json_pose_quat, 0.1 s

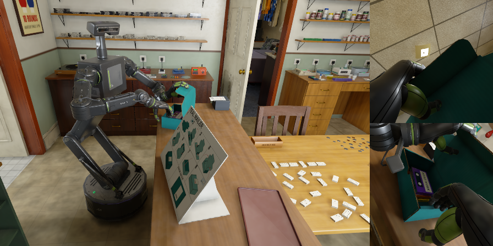R 484 -134 963, 14 18 -97, 57 79 23, 52, tips 15 13 124, 21 80 125, 4 81 125, -12 81 122, -27 83 109. L 578 22 1087, 100 -2 -4, -4 12 -99, 36, tips 15 -25 124, 21 -77 125, 4 -73 125, -12 -72 122, -28 -74 109. Base. Camera 927 -1284 1538, -23 87 -44, 96 27 3
{"right": {"position": [0.484, -0.134, 0.963], "rotation": [0.041, 0.304, 0.946, 0.107], "gripper": 0.052, "thumb": [0.015, 0.013, 0.124], "index": [0.021, 0.080, 0.125], "middle": [0.004, 0.081, 0.125], "ring": [-0.012, 0.081, 0.122], "little": [-0.027, 0.083, 0.109]}, "left": {"position": [0.578, 0.022, 1.087], "rotation": [0.514, -0.472, 0.545, -0.464], "gripper": 0.036, "thumb": [0.015, -0.025, 0.124], "index": [0.021, -0.077, 0.125], "middle": [0.004, -0.073, 0.125], "ring": [-0.012, -0.072, 0.122], "little": [-0.028, -0.074, 0.109]}, "base": [0.000, 0.000, 0.000]}

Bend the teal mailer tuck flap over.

{"right": {"position": [0.483, -0.135, 0.955], "rotation": [0.034, 0.305, 0.947, 0.097], "gripper": 0.053, "middle": [0.003, 0.082, 0.126], "little": [-0.027, 0.084, 0.109]}, "left": {"position": [0.578, 0.022, 1.075], "rotation": [0.510, -0.475, 0.551, -0.458], "gripper": 0.046, "thumb": [0.015, -0.018, 0.124], "index": [0.021, -0.085, 0.124], "middle": [0.004, -0.076, 0.125], "ring": [-0.012, -0.078, 0.122], "little": [-0.027, -0.082, 0.108]}}
